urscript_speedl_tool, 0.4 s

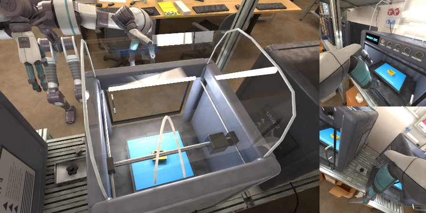R -425 588 569, 0 100 0, 26 0 -97, 119, tips 21 -14 152, 30 130 154, 6 130 155. L -27 606 695, -1 69 -72, -96 21 21, 46, tips 22 -12 153, 21 -103 155, 9 -54 93. Camera 1023, 8 80 60, 100 -9 0

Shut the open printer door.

halt
